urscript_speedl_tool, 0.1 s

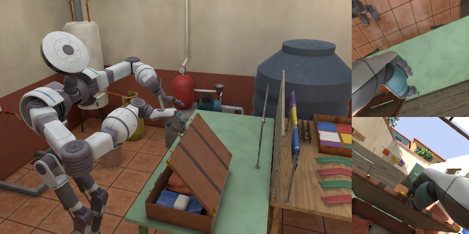R 9 711 1306, 58 79 -17, 76 -61 -22, 3, tips 21 44 153, 29 67 155, 6 68 154. L 9 791 1748, 95 30 -10, 30 -95 -3, 36, tips 21 -30 153, 29 -86 154, 6 -86 155. Base. Camera 1114, -1 44 90, 100 2 0

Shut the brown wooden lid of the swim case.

speedl(in_tool([0.003, -0.092, 0.009, -0.09, 0.01, -0.03]), a=5) # right
rq_move(255) # right
set_thumb([0.000, 0.000, 0.000]) # right
set_index([0.000, 0.000, 0.000]) # right
set_middle([0.000, 0.000, 0.000]) # right
speedl(in_tool([0.000, 0.000, 0.000, 0.00, 0.00, 0.00]), a=5) # left
rq_move(178) # left
set_thumb([0.000, 0.000, 0.000]) # left
set_index([0.000, 0.000, 0.000]) # left
set_middle([0.000, 0.000, 0.000]) # left
set_base([0.000, 0.000, 0.00])
